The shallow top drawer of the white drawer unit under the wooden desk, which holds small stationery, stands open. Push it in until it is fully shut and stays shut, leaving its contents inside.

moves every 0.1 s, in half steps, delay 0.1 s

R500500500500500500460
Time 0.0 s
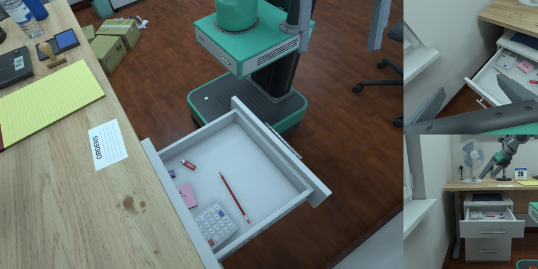C556 R552570343493572431401501512110e504491456

R500514500502502497460
R499538502506508494460
R499566502511512491500
R501586503513516487460
R500598507514520483460
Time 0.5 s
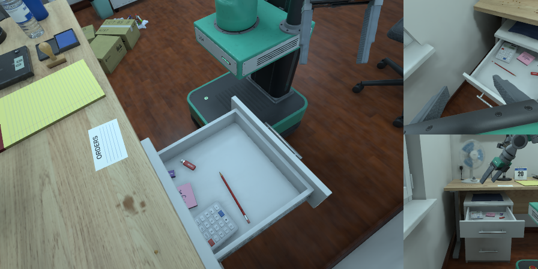C556 R552579343492576436402505518089e507490454

R501608510515522481460
R502614511515524481460
R504618512515526481460
R504618515514530483460
R506616516514530483460
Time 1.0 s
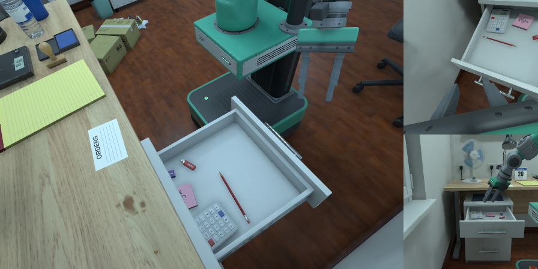C556 R553608346493585448410517540045e518491443

R506616516511530483460
R505616518510530485500
R508614517508530488500
R508612517507530490500
R504604515503528492500
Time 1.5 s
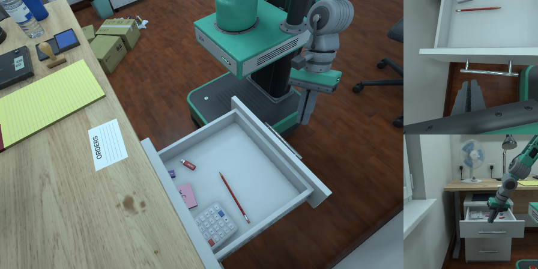C556 R555638350490590458427522565000e532499425

R499594512502524494500
R496578509501520496500
R492562504499516497500
R492538502498510499500
R496516499
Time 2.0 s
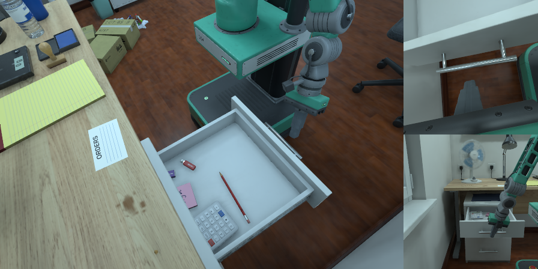C556 R554659353486591462442523578000e544512412

R500502500
hold
hold
R486506493
R471512486
R464512481
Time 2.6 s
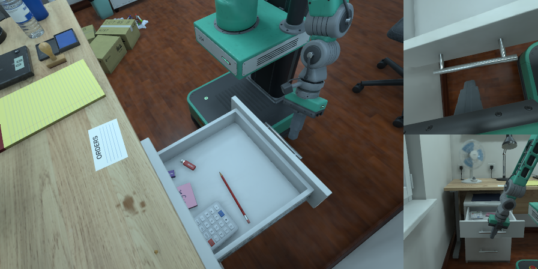C556 R553660352486591461442524578000e545514410

R466506482
R464502478501500503500
R459500475
R446500466499502504500
R433500460499502504500
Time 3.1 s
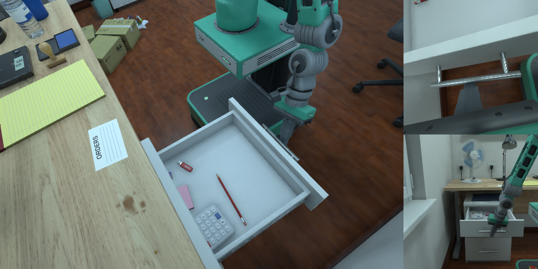C556 R544662347485591462442523578000e540515406

R421500453501502506500
R413498447501502506500
R408498444501502506500
R408498444499502504500
R406496443498502506500
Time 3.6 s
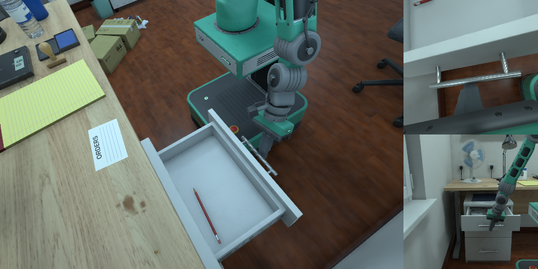C556 R526663336482591463442520579000e530517398

R407496445500500507500
R408496444500502507500
R409496445
R409496445499502504500
R409496445498500506500
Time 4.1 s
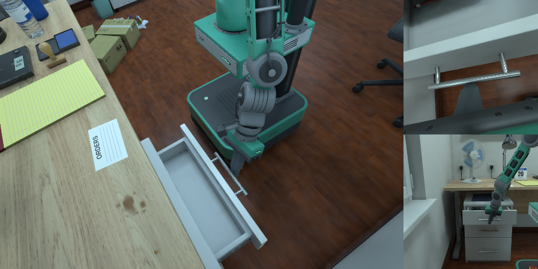C556 R501663321477591464442517580000e518521391

R419496451
R432496458498502503500
R447496467
R459496475
R468498479499500504500
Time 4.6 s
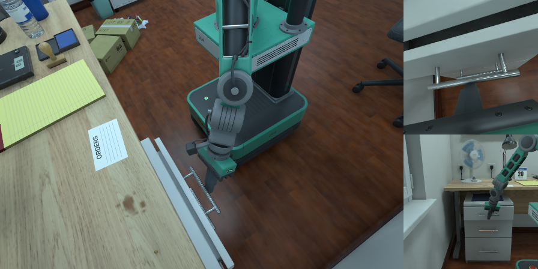C556 R481663309474590464443516580000e508526387

R473498482
R482500491
R486500493
hold
hold
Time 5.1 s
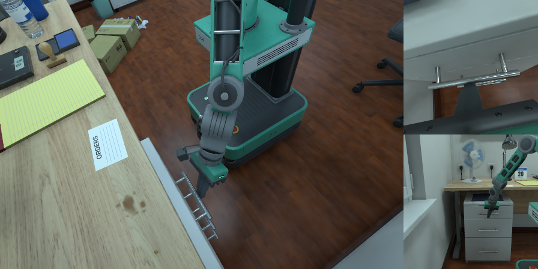C556 R476663306473590465442514580000e506528385

hold
hold
R502498501497502501540
R516496513497502501540
R539490531498500499540
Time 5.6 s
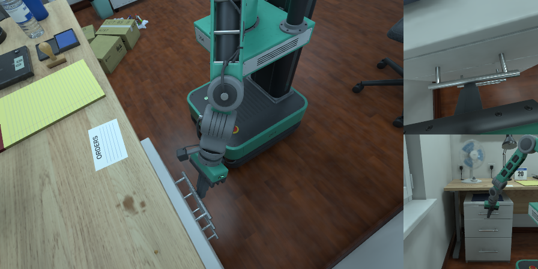C556 R476663306473590465442515580000e506528385

R560486544501498498540
R567474551501498498540
R568466557502500497540
R561456560501500496540
R554448560499500497540
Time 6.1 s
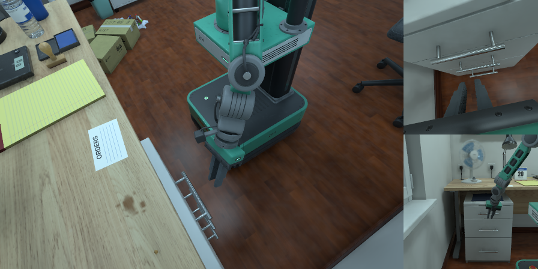C556 R490657317474590464442516580023e513519392

R543448555501498498540
R536452548501500498540
R523462537501500498540
R517470528501500498540
R507484514501500498540
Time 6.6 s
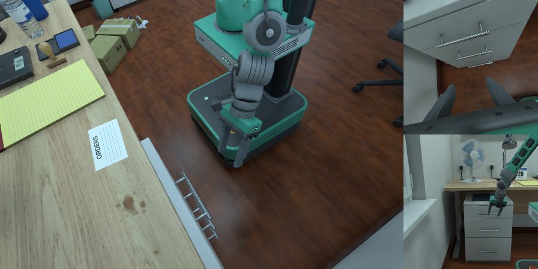C556 R500645330476590463442518580068e517507406

R504494505503500499532
hold
hold
hold
hold
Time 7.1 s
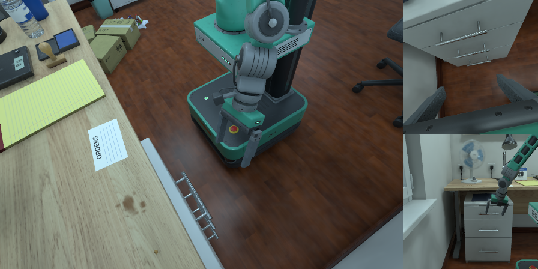C556 R502643332476590464442517580109e518505409

hold
hold
hold
hold
hold
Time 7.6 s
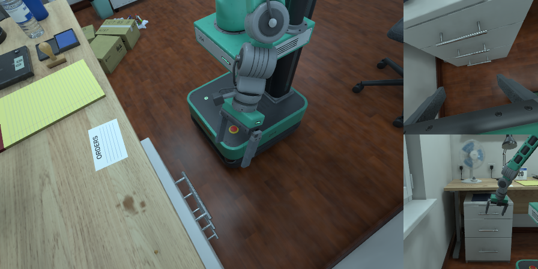C556 R502643332476590464442517580109e518505409

hold
hold
hold
hold
hold
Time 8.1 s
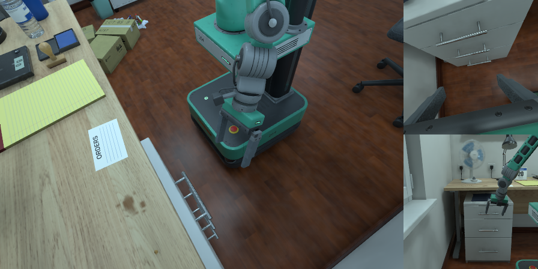C556 R502643332476590464442517580109e518505409

done
